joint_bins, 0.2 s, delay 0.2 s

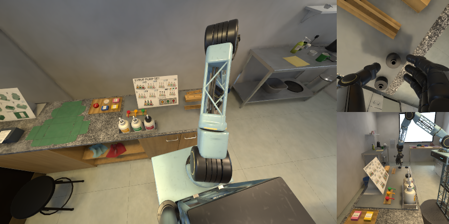R joints 18 48 -25 112 40 27 -2, 539 -383 79, 1 -3 -100, 33 -94 3, 65, tips 0 -45 176, 30 42 178, 0 43 178, -30 42 178. Torso joints 659. Base. Camera 10 184 940, 56 -15 -81, -26 -97 0

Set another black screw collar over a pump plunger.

131 133 132 126 130 124 126 108 128 128 128 128 128 128 128 128 128 128 128 128 128 128 128 128
